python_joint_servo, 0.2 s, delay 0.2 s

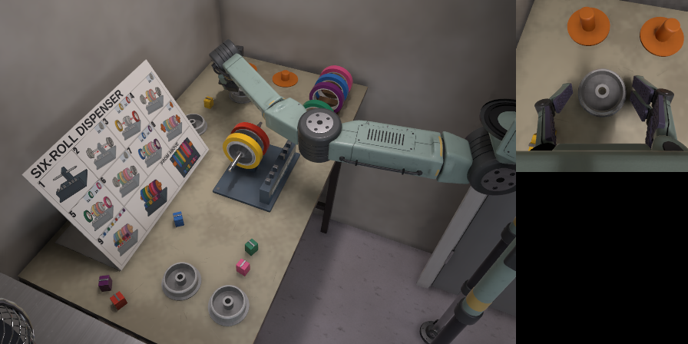R joints -33 87 82 49 73 70 49, 970 -20 29, 27 -49 -83, -87 -48 0, 95. Torso joints 610. Base. Camera 180 765 864, 45 -49 -74, -74 -67 -1
arm.servo_j([-0.568, 1.511, 1.425, 0.851, 1.275, 1.229, 0.853])
arm.gripper.move(0.095)
torso.move(0.610)
base.move(0.000, 0.000, 0.000)

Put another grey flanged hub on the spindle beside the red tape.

arm.gripper.move(0.049)
